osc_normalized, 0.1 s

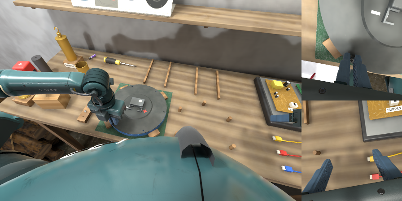R 412 -364 133, 49 4 -87, 9 -100 0, 76. L 311 218 50, -1 0 -100, -1 -100 0, 8. Base. Head 14 53. Camera 101 18 516, 58 15 -80, 24 -97 0

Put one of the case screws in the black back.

[0.000, 0.000, 0.000, 0.000, 0.000, 0.000, -0.39, 0.000, -0.002, -0.010, 0.000, 0.000, 0.000, 1.00, 0.000, 0.000, 0.000, 0.000, 0.000]
